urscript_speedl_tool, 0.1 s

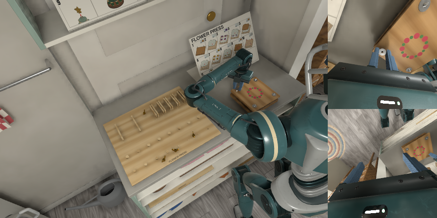R 643 658 696, 0 100 0, -99 0 -16, 110. L 287 904 808, 1 100 0, 83 -1 -55, 20. Base. Camera 980, -10 79 61, 99 12 0

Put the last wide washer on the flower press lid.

speedl(in_tool([0.000, 0.000, 0.000, 0.00, 0.00, 0.00]), a=5) # right
rq_move(0) # right
speedl(in_tool([-0.001, -0.011, 0.010, 0.00, 0.00, 0.00]), a=5) # left
rq_move(218) # left
set_base([0.000, 0.000, 0.00])
